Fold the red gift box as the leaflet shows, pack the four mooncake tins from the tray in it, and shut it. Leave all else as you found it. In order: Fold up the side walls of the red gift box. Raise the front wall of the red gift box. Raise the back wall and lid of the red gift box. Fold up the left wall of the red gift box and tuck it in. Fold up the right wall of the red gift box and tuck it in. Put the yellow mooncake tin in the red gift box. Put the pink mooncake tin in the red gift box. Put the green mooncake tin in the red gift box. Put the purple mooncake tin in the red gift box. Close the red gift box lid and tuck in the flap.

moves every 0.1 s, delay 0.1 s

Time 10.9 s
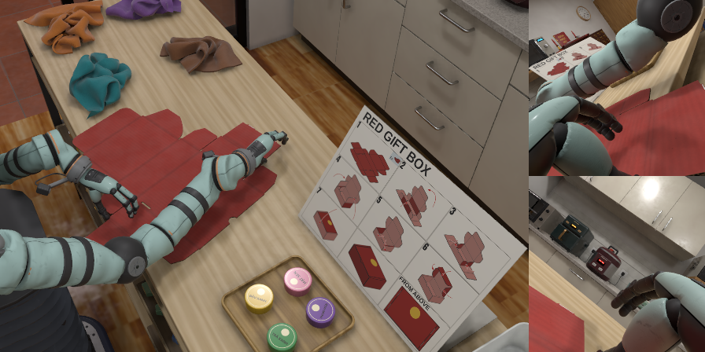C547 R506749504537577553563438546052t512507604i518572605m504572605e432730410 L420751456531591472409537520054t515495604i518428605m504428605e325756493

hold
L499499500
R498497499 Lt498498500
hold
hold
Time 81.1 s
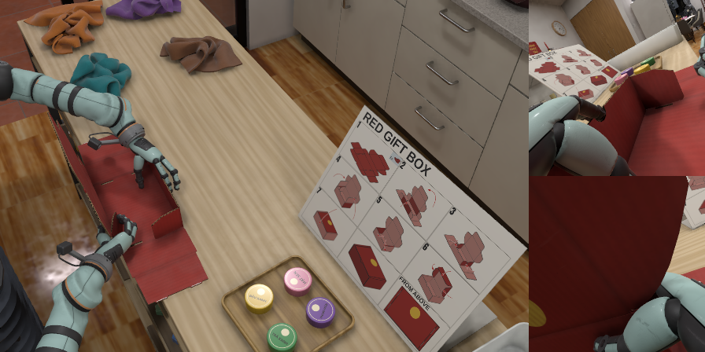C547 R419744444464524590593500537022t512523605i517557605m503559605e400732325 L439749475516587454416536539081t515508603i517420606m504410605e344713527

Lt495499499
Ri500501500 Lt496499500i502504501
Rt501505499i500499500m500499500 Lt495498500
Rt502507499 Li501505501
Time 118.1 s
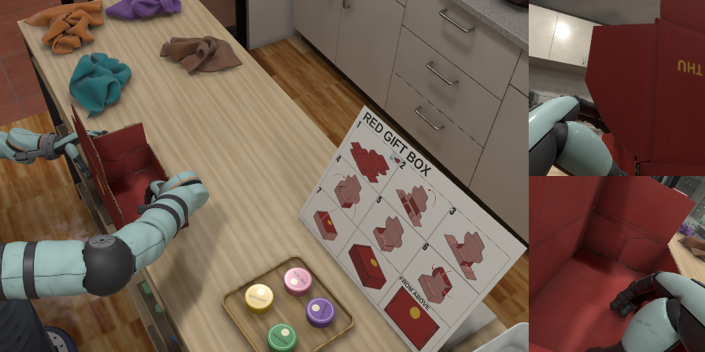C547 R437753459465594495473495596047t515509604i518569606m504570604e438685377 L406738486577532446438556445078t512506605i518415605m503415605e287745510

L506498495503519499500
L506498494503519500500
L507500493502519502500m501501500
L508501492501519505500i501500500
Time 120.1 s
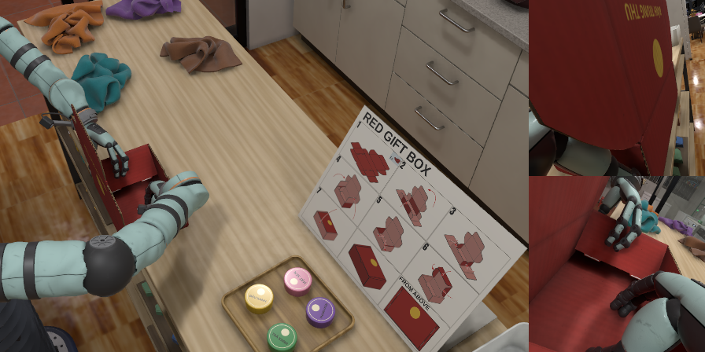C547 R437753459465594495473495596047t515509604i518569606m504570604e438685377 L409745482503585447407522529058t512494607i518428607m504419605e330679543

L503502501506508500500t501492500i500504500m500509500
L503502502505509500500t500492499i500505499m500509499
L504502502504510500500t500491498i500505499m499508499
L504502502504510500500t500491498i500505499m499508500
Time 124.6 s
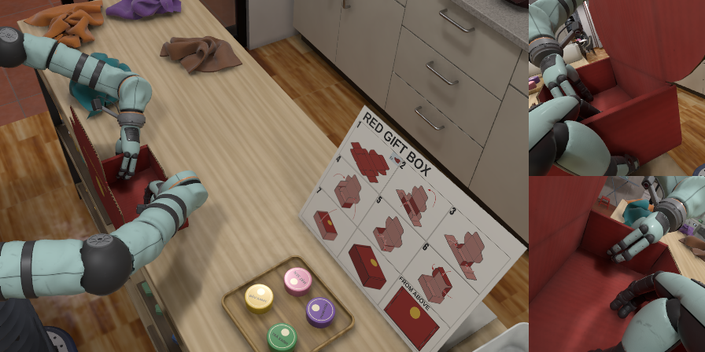C547 R437753459466594495473495596048t514508604i518569606m504568604e438685377 L415751486461585464451515586011t514474605i517452603m504450603e358689525

L499510496t499497499i500496501m500496501
Li500497500m500497500
Lt499496498i500499500m500499500
Lt498494498m500502500
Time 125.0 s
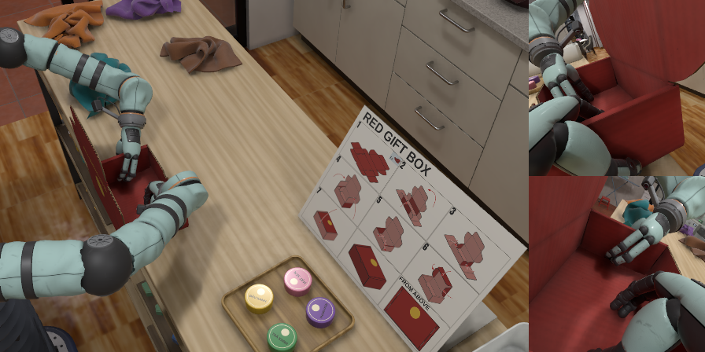C547 R437753459466594495473495596047t514508604i518569606m504569604e438685377 L415751486462585464451515586018t514477605i517447604m504446602e358689525

R499506498 L498509497499501503500t498493498i500501500m500503500
R500489497500500500500 L497506498502500499500t498492498
R501469496499499499500 L497502499504499495500t498496500i501497501m500495503
R503453495500498499500t500499500i500501500 L496498499505498492500t498498500m500496503
R505451492501498498500t500497500i500503500m500502500 L494494498506498491500t498499500m500496502
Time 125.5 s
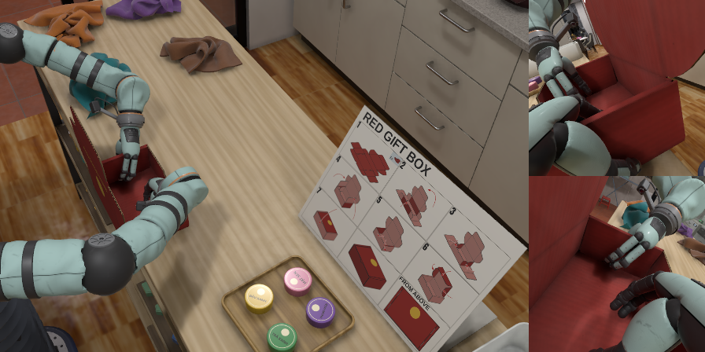C547 R438747458466594494472496596047t513510604i518569606m504570606e439681375 L416752486466588467451514586015t514476604i517447604m504448603e355687528

R509458487502497497500t500496500i500504500m500503500 L494491499506498490500t499501500i500499500
R514467482503497498500t500498500i500502500 L496490500506498489500t500501500
R523476477505497499500t500493500i500506500m500507500 L498491500506498489500i500501500m500501500
R529484475506498499500t500490500i500510500m500510500 L499493501506499490500t500498500i500502500m500502500
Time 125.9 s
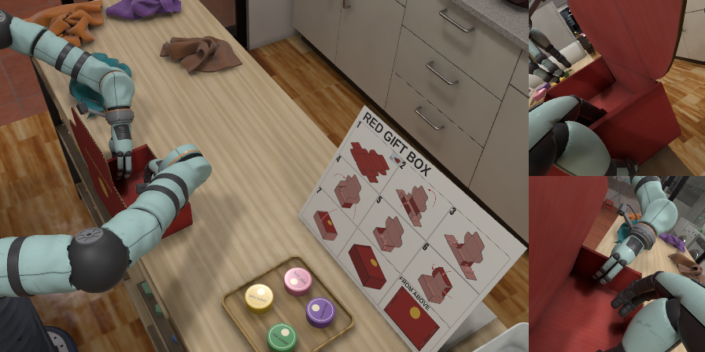C547 R442729453470595496468494595052t513507604i518572606m504572606e439670368 L414749486482595474451514586018t512475604i518445605m504444605e348681533

R519492483504499499500 L499497501504499494500t500496500i500504500m500504500
R506497493 L498502500i500504500m500504500
Lt500496500i500504500m500504500
Lt500497500i500504500m500504500
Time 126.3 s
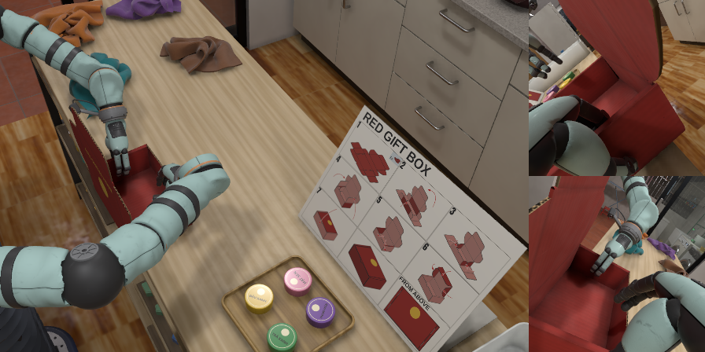C547 R451725446472596501466489594071t513497604i518582606m504581606e438670363 L415748487492598480450514586012t512473604i518448605m504448605e345678536

Lt500497500i500504500m500505500
R498499500 Lt500498500i500499500m500505500
Lt501495499i500503499m500501500
Lt502482493i499511495m500504497
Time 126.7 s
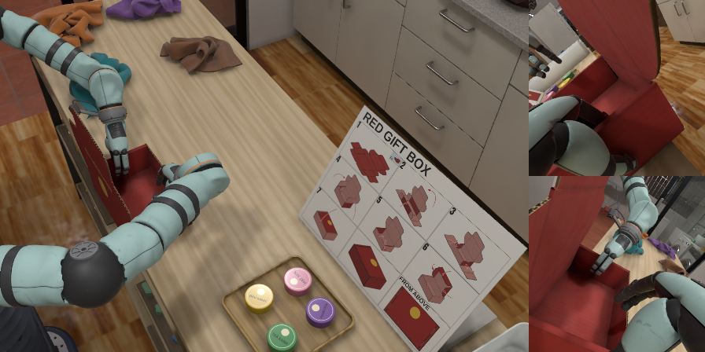C547 R450725446472596501466489594072t513497604i518582606m504582606e438670363 L415748487492598480450514586008t512471605i518450605m504452606e345679536

R498499500 Lt504471485i499519491m500508494
R497499500 L498500500t504469483i499520490m500510494
Li500521490m501511495
Lm501511495
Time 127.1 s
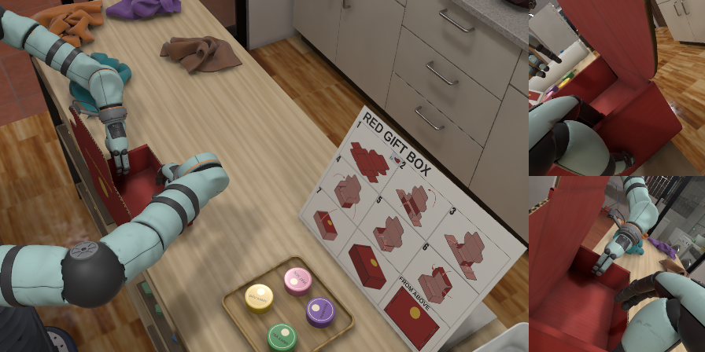C547 R450725446472596501466489594072t513497604i518582606m504582606e438670363 L414749487492598480450514586003t512467603i515451604m503452604e345679536

hold
L498499499t504472484
hold
R497498504504500500500
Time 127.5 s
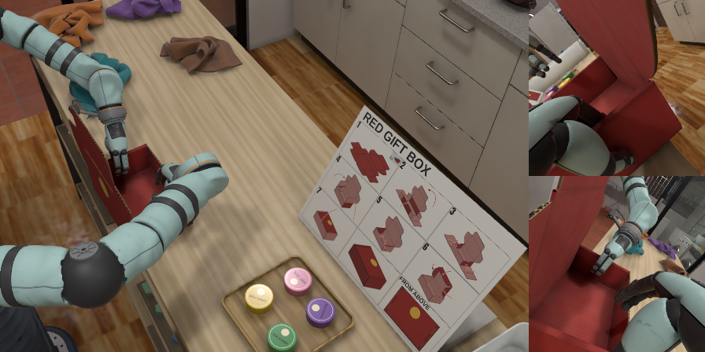C547 R450725446472596501466489594072t513497604i518582606m504582606e438670363 L414749487492598479450514586003t513467603i516451605m503452605e345679536

R494495511510501501500
R492492517516502501500e501509498
R492488522521505501500e501511496
R494483526526508502500e500517491
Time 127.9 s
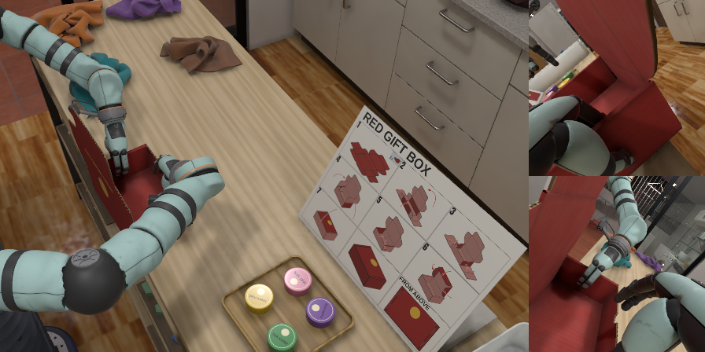C547 R448723453471594518468473591072t513497604i518582606m504582606e438672361 L414749487492598479450514586003t513467603i516451605m503452605e345679536

R498477527529513501500e499522487
R504473523529519501500e498524484
R512471516526524502500e496525481
R521474507522530503500e495527480
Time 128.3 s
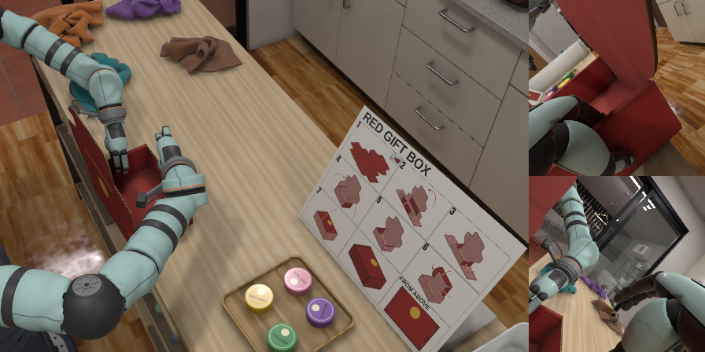C547 R449712465480578560488437577072t513497604i518582606m504582606e438679355 L414749487492598479450514586003t513467603i516451605m503452605e345679536

R528482496515533504500e493527478
R530494484506534505500e491526477
R527505474498533507500e489524476
R519517465490529508500e488523476
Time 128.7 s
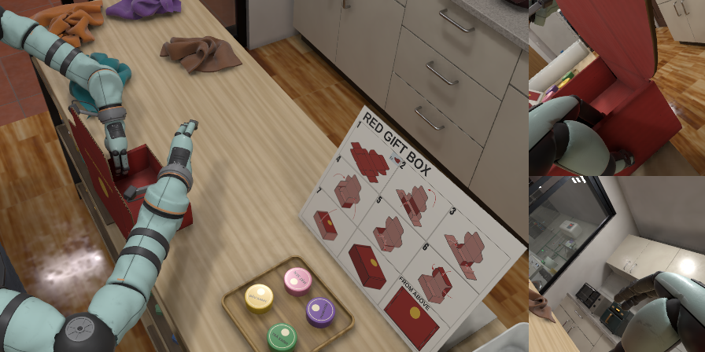C547 R462707462509566574527426562072t513497604i518582606m504582606e435688346 L414749487492598479450514586003t513467603i516451605m503452605e345679536

R509526458483524509500e487520477 Lt503472485
R497532455477517509500e487516478
R487532455475511509500e488512480
R479530456474505508500e489509483
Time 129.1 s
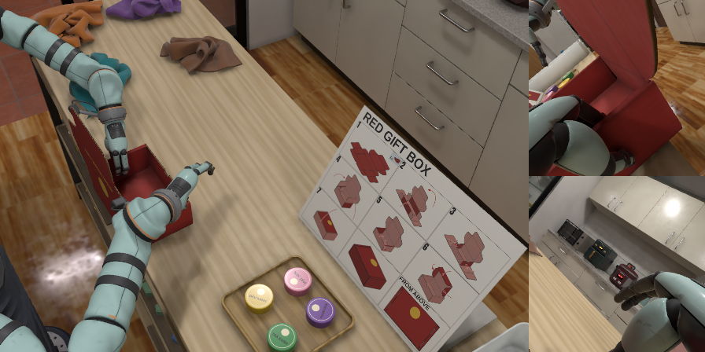C547 R465719443519585549556450566072t513497604i518582606m504582606e429696335 L414749487492598479450514586003t512467603i516452605m503452605e345679536

R476525459475500507500e490506485
R475519464479497506500e491505488
R478514471482496505500e493504491
R483509478486497504500e496502495
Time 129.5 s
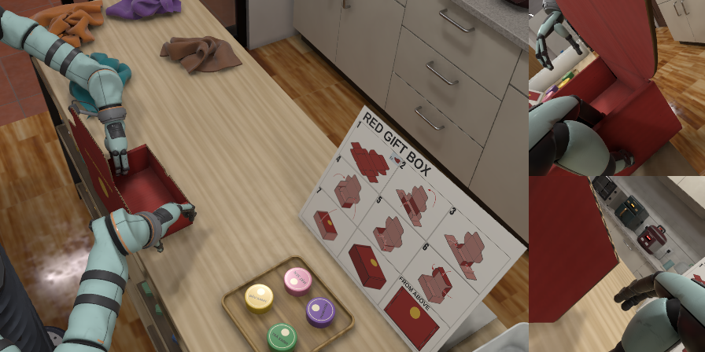C547 R454730425510598519559479578072t513497604i518582606m504582606e423700327 L414749487492598479450514586003t512468603i516452605m503452605e345679536

R489504487492498503500e498501498
R495501494496499501500
hold
hold
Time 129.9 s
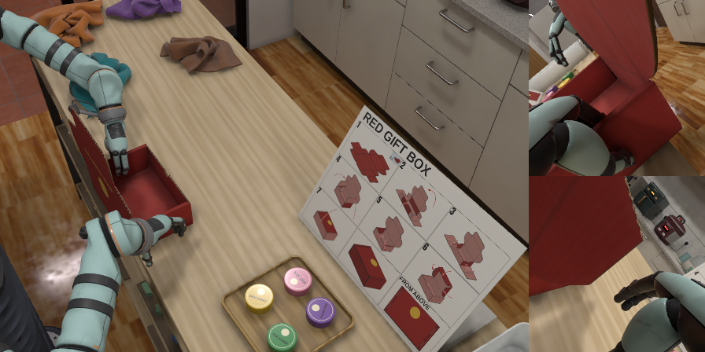C547 R451732420506599509558489581072t513497604i518582606m504582606e422700325 L414749487492598479450514586003t512468603i516452605m503452605e345679536

hold
B504496500
B511486500
L502499499 B520475500
Lt502472485 B528466500
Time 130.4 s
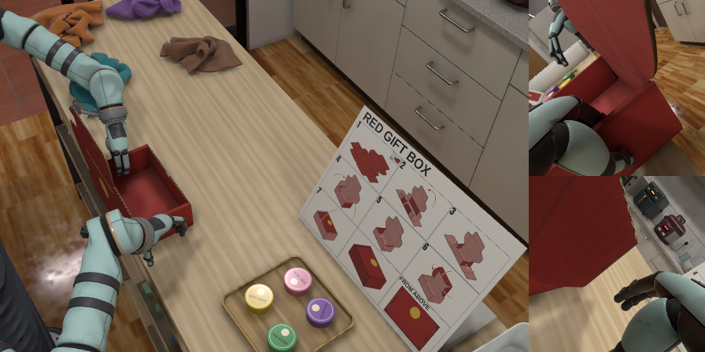C547 R452731420507599508557490581072t513497604i518582606m504582606e425700324 L416748486492598479451514586003t512468603i516452605m503452605e348679534

B534460500
B538456500
B538455500
B535457500
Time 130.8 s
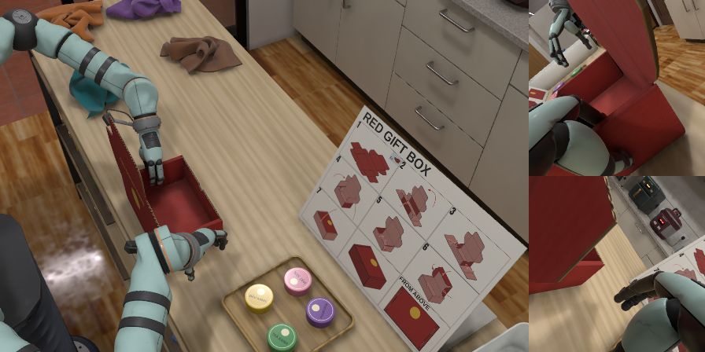C547 R475733411506599508558490581072t513497604i518582606m504582606e446700316 L438749478492598480450514586003t511468603i516452605m503452605e369679527

R496497500 B531463500
B524471500
B516481500
B507492500
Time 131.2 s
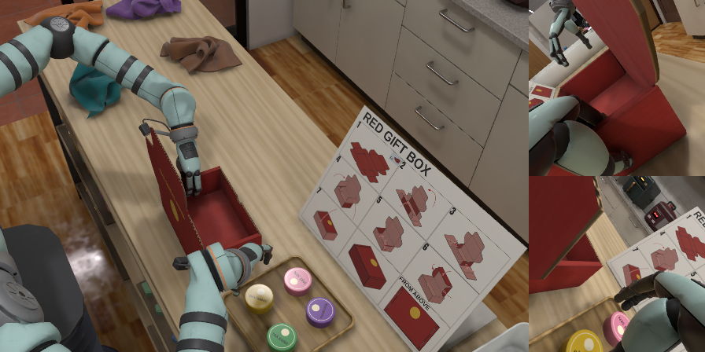C547 R495733403506599509558490581072t513497604i518582606m504582606e466700309 L459749470491598480450513586003t511468603i516452605m503451605e388678519

hold
hold
hold
hold
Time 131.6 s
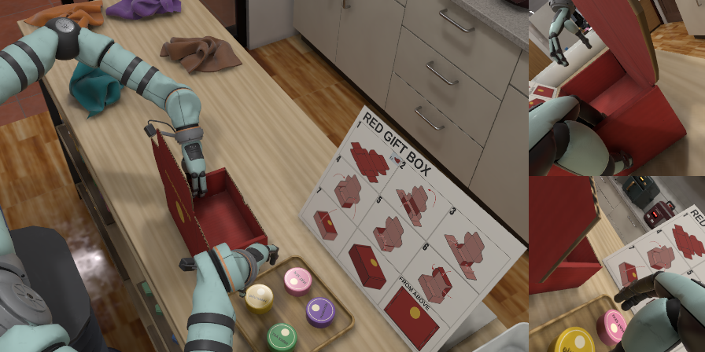C547 R496732403506599508557489581072t513497604i518582606m504582606e468700308 L460748470492598479450514586003t510468603i516452605m503451605e391679519

Lt505472485i500520490m501512493
hold
hold
hold
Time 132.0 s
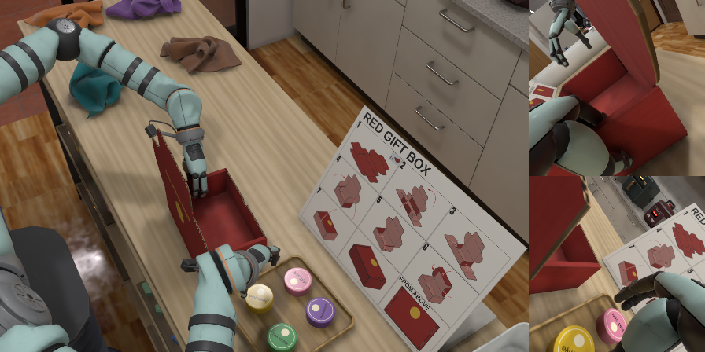C547 R497732403506599508558490581072t513497604i518582606m504582606e468700308 L461749470492598480450514586003t511468603i517453605m504451605e391679518

L498498505500508500500
L499498509500515500500
L500499509500517500500
L500499508500518500500
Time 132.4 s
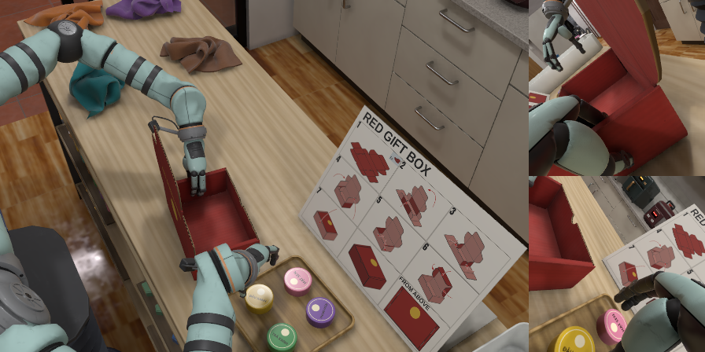C547 R497732403506599508558490581072t513497604i518582606m504582606e468700308 L460748472489598481460514591003t511468603i517452605m504451605e393680517

L500498507500518500500
L500498506500516500500t503478490i499515493m500509495
L499498503501510500500t501492497i500505498m500503498
Lt500501500i500499500m500499500
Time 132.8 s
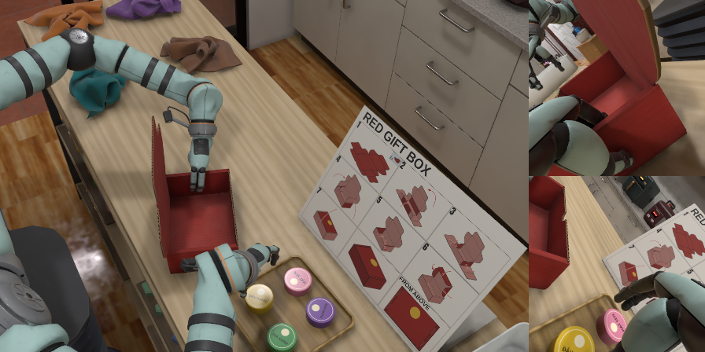C547 R497732403506599508558490581072t513497604i518582606m504582606e468700308 L461748475485597483485514598003t511468603i517452605m504451605e400681512

Lt500501500i501499500m500499500
L499494500500499500500
L500477500500494500500i500499500
L501460500500489500500t500502500i500497500m500497500
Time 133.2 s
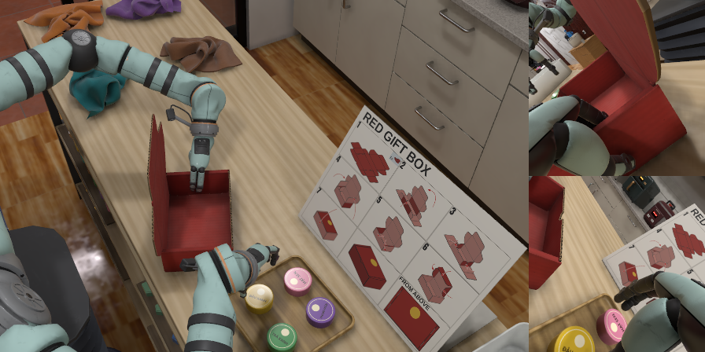C547 R497732403506599508558490581072t513497604i518582606m504582606e468700308 L461748475484598485488513598008t511470604i517450605m504450605e401681511

L501459504500488501500t501510500i500490500m500490500
L501466511500489502500t501507500i500496500m500495500
L502471524500490505500t501509500i500493500m499492500
L502476533501492508500t501510500i500491500m499491500
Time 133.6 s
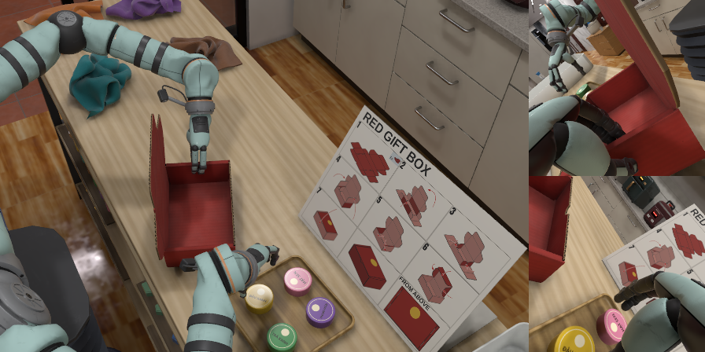C547 R497732403506599508558490581072t513497604i518582606m504582606e468700308 L462732478486597483471512595020t512476604i517444605m504443605e395671515

L501486523501495506500t501514500i500485500m499486500
Lt500517500i500482500m500484500
Li500488500
Li500493500
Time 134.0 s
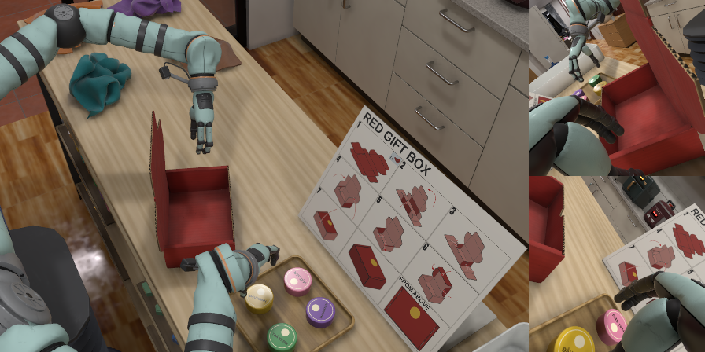C547 R497732403506599508558490581072t513497604i518582606m504582606e468700308 L463726487480596482463509592046t513489604i518430605m503430605e395668515

Lt500504500m500498500
L499499500
R499499500500495500500
R500501500500483500500
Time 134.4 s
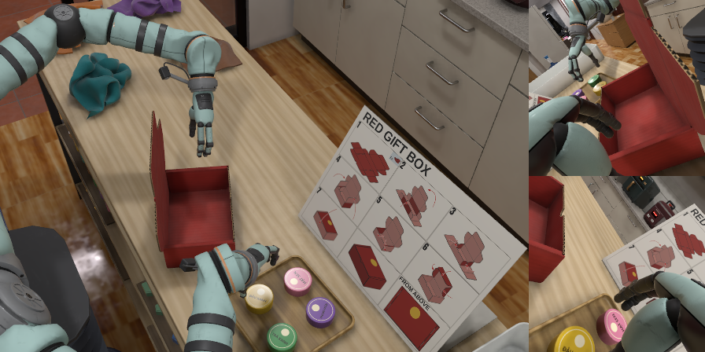C547 R497732403506599508558490581072t513497604i518582606m504582606e468700308 L463726487480596483463509592061t512498604i518424605m504424605e395668515

R501503499500475500500
R501503499500472500500
R501503500500472500500
R500503501501471500500e504510511
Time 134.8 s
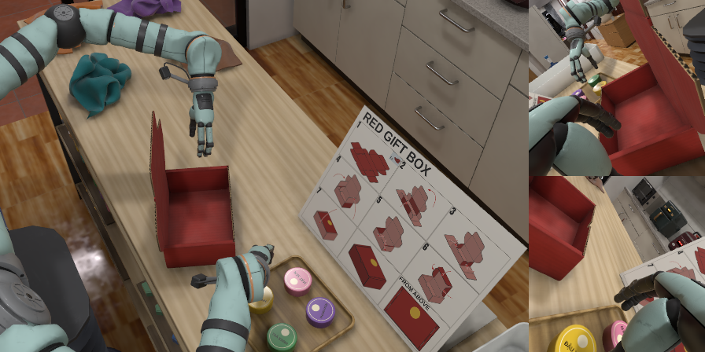C547 R497734403503600509528490595072t513497604i518582606m504582606e468699307 L463726487479596483463509592062t512498604i518424605m504424605e395668515

R500503500500471500500
R500502500500471499500
R500501500500477499500
R499500500500489500500 L498498500
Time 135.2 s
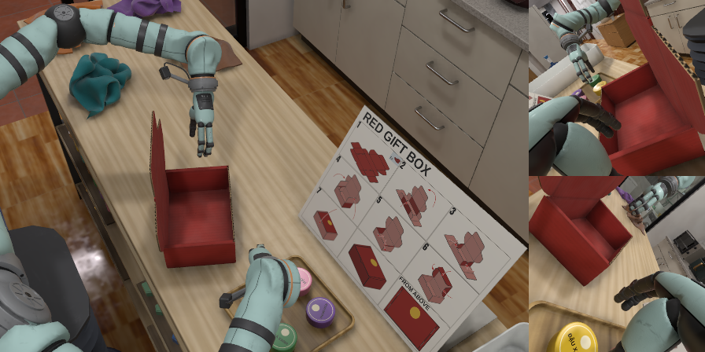C547 R498736403499599510485490598072t513497604i518582606m504582606e470702312 L463726487479596483463509592062t512498604i518424605m504424605e395668515

R499499500500497500500
hold
hold
hold
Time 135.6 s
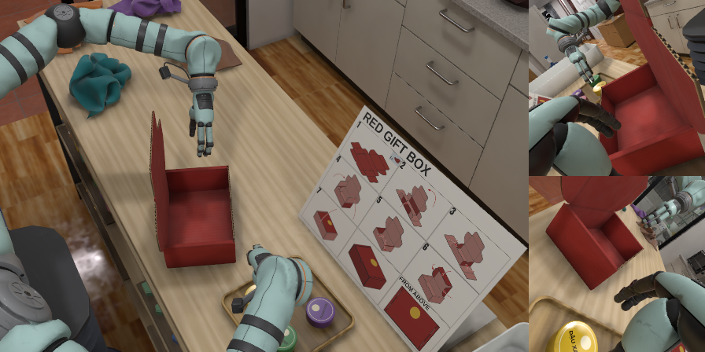C547 R498736403498599511475489596072t513497604i518582606m504582606e471703314 L463726487479596483463509592062t512498604i518424605m504424605e395668515

hold
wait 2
R498520499t500502500
R498538498t500507501i500497501m500498500
R499533499t500505500i500496500m500496500
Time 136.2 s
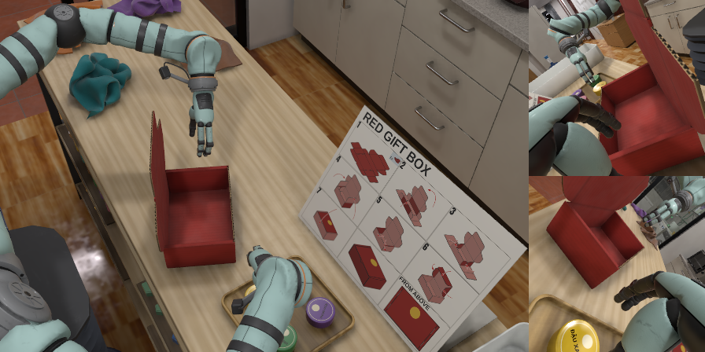C547 R498740403498599510475489596072t513497604i518582606m504582606e470705314 L463726487479596483463509592062t512498604i518424605m504424605e395668515

R499519500t500509500i500490500m500490500
R498508500t500510499i500491499m500489499
Rt500504500i500491500m500490500
Rt500500499i500501500m500495500
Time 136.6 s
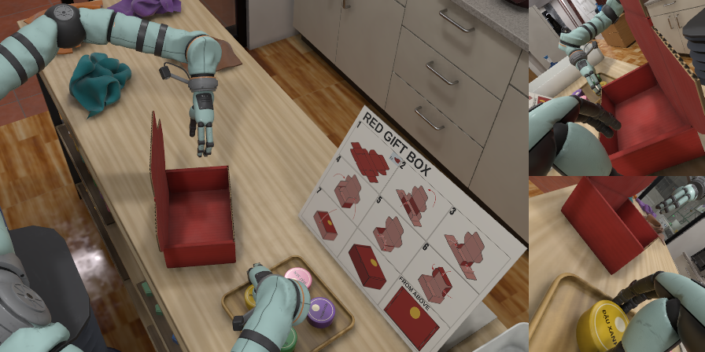C547 R498751403497599510475489596055t513506605i518573606m504574605e468711315 L463726487479596483463509592062t512498604i518424605m504424605e395668515

Rt500506500i500498500m500499500
Rt501516499i500494499m500498499
Rt501524498i500487499m500495499
Rt501521498m500493499
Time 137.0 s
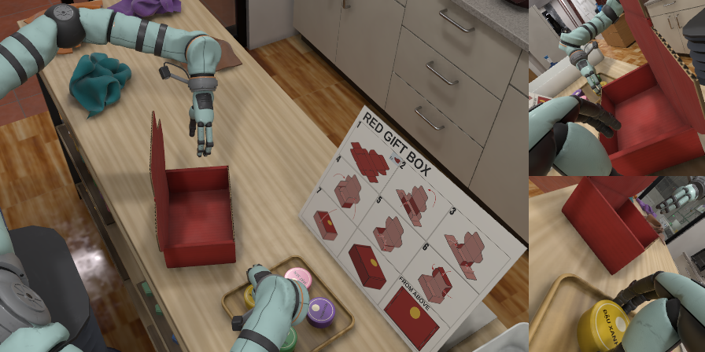C547 R497751403498599510475489596052t513507604i518572605m504572605e468711315 L463726487479596483463509592062t512498604i518424605m504424605e395668515

Rt501522497i499485499m500491499
Rt501521497m500490499
hold
R498486501
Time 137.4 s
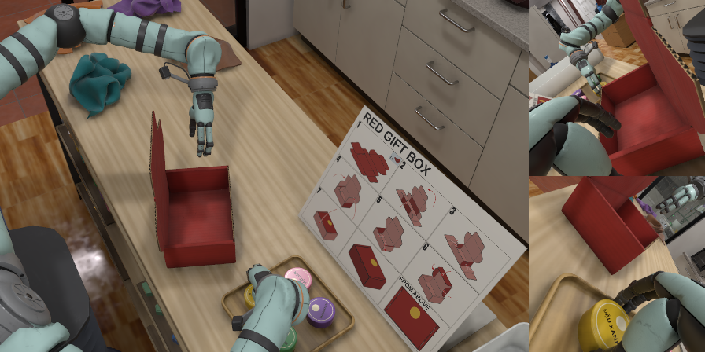C547 R497750403498599510475489596050t513508605i518572605m503572605e468711315 L463726487479596483463509592062t512498604i518424605m504424605e395668515

R497465503
R492457509
R486466517500498500500
R480476526500496500500
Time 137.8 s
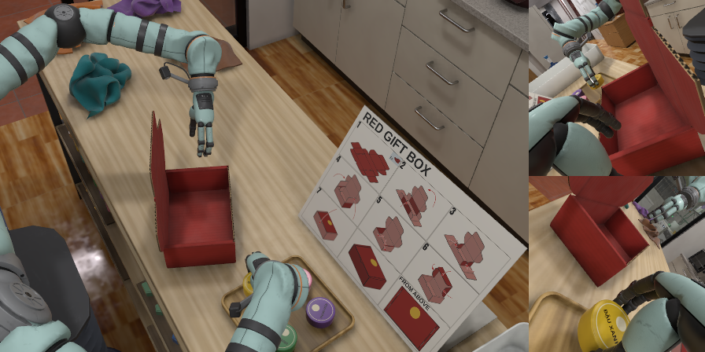C547 R496739405498599510475490596050t513508605i517571605m503571605e471705315 L463726487479596483463509592062t512498604i518424605m504424605e395668515

R474481535500493500500
R470485540500492501500
R468488542500492500500
R468491542500493500500
